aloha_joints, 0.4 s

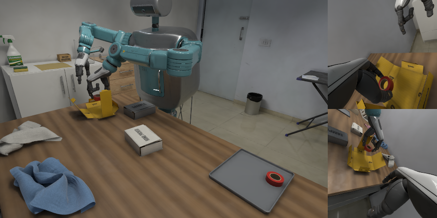R joints 136 68 -121 134 76 -50 38, 459 -205 112, 0 0 -100, 82 57 0, 56, tips 15 -2 124, 15 95 126, 7 44 74. L joints 102 31 -88 115 60 -67 54, 514 25 92, 0 -1 -100, -81 58 0, 24, tips 15 -20 124, 15 -72 125, 6 -45 63. Torso joints 188. Base. Camera 948 803 408, -69 -60 -40, -67 74 3
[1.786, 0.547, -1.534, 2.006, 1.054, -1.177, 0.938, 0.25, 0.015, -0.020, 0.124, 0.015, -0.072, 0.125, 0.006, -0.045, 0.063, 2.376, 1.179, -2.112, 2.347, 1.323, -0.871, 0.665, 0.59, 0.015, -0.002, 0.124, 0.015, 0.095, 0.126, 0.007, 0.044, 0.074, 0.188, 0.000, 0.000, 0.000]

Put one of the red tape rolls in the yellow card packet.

[1.678, 0.536, -1.585, 1.987, 0.913, -1.123, 0.966, 0.09, 0.016, -0.031, 0.122, 0.016, -0.061, 0.123, 0.006, -0.045, 0.064, 2.376, 1.180, -2.112, 2.347, 1.323, -0.871, 0.665, 0.59, 0.015, -0.001, 0.124, 0.015, 0.096, 0.126, 0.007, 0.044, 0.074, 0.188, 0.000, 0.000, 0.000]
